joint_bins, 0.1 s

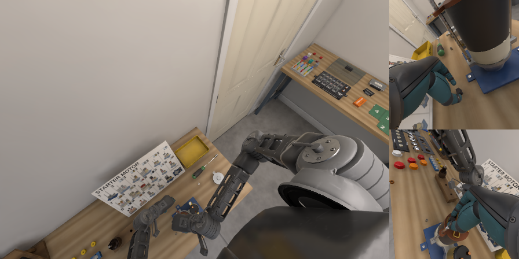R joints 20 25 -99 108 -17 -60 76, 175 75 190, -8 11 -99, 83 55 -1, 6, tips 15 31 125, 16 62 126, 6 44 74, -10 41 66. L joints 8 20 -53 64 -111 43 93, 299 66 33, 0 0 -100, 8 100 0, 14, tips 15 -26 124, 15 -67 126, 6 -44 75, -10 -40 66. Torso joints 744. Base. Camera 200 -46 1026, 28 -32 -90, -75 -66 0

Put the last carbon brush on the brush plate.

128 128 128 128 128 128 128 17 128 128 128 128 128 128 128 128 128 128 128 128 129 126 128 124 130 127 125 37 128 128 128 128 128 128 128 128 128 128 128 128 128 128 128 128
